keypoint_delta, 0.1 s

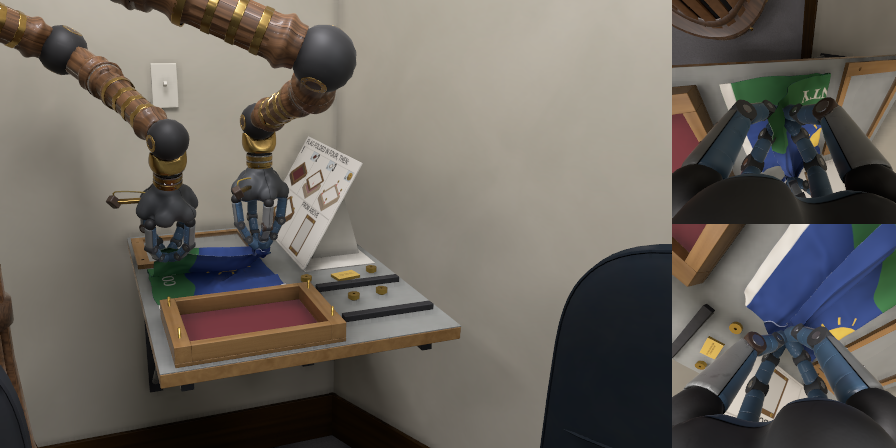R -171 492 1501, 0 100 0, -43 0 90, 0, tips 0 -4 178, 12 0 179, 5 11 176, -11 2 180. L -367 491 1404, -13 95 29, -89 -24 38, 4, tips 0 12 175, 10 -1 174, 1 -12 174, -10 1 173. Base. Camera 587, 0 29 96, 100 -1 0

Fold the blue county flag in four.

R504511489500499498504499500t500522485i467500476m495473481r536498474 L502511488507502496499500500t500487491i480501486m499521485r520499486 B500500500
